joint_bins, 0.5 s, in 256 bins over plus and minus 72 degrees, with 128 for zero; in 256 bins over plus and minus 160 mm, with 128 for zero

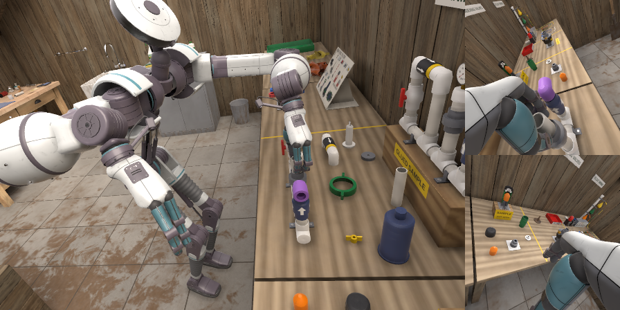R joints 109 113 -71 135 -109 76 -124, 439 -569 338, 1 1 -100, 85 -52 1, 119, tips 21 -14 152, 30 130 154, 6 130 155. L joints 108 25 -83 108 70 -63 28, 646 -159 233, -2 -1 -100, -54 84 1, 28, tips 21 -32 153, 34 -81 155, 9 -79 154. Torso joints 459. Base. Camera 802 -898 757, -39 76 -52, 92 35 -18

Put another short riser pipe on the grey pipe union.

128 128 128 128 128 128 128 255 128 128 128 128 128 128 128 128 128 132 128 131 129 132 124 129 106 128 136 128 128 119 128 128 118 128 128 128 128 128
